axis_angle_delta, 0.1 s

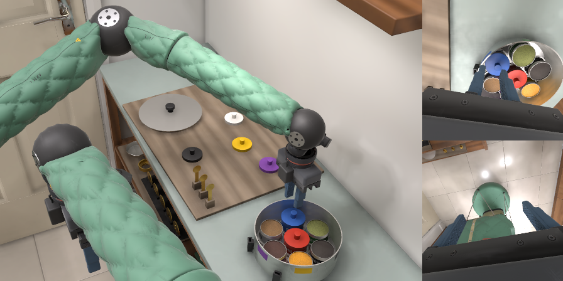R 348 -102 261, 0 0 -100, 0 -100 0, 110. L 849 -59 101, 0 0 -100, 1 -100 0, 28. Base. Camera 282 -725 975, 35 69 -63, 89 -45 1

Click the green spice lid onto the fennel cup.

right position: 0.0 0.1 0.0; rotation: -1.00 -0.05 -0.01 0.1
left position: 1.1 4.3 1.6; rotation: -0.11 0.94 -0.33 0.1
base: 0.0 0.0 0.0
